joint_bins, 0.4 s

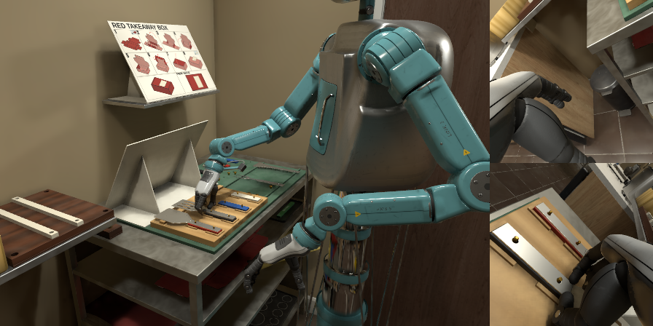R joints 29 14 -47 72 45 -48 -31, 466 -50 898, 6 -2 -100, 50 87 2, 7, tips 18 30 106, 18 60 108, 7 44 68. L joints -34 29 2 118 15 -44 17, 270 330 904, 0 0 -100, -100 0 0, 96, tips 15 12 123, 21 -106 124, 4 -106 125. Torso joints 500. Base. Camera 347 1008 1432, -1 -95 -32, -100 1 0

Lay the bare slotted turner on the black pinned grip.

128 128 128 128 128 128 128 28 129 125 129 127 133 129 128 128 128 128 128 128 128 128 128 128 255 128 128 128 128 128 128 128 128 128 128 128 128 128
